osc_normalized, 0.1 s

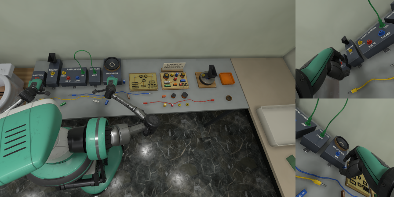R 490 -237 939, 28 -8 -96, 96 1 28, 14, tips 15 27 124, 15 67 126, 6 44 74, -10 40 66, -22 39 60. L 490 246 942, 27 9 -96, -96 -1 -27, 13, tips 15 -28 124, 15 -67 125, 7 -43 74, -10 -40 66, -21 -39 59. Base. Camera -130 -341 2003, 41 -14 -90, -10 -99 10

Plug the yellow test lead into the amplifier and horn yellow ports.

[0.000, 0.000, 0.000, -0.003, 0.004, 0.000, 0.71, 0.000, 0.000, 0.000, 0.000, 0.000, 0.000, 0.000, 0.000, 0.000, 0.000, 0.000, 0.000, 0.000, 0.000, 0.000, 0.000, 0.000, 0.000, 0.000, 0.000, 0.000, 0.74, 0.000, 0.000, 0.000, 0.000, 0.000, 0.000, 0.000, 0.000, 0.000, 0.000, 0.000, 0.000, 0.000, 0.000, 0.000, 0.005, 0.088, -0.003]
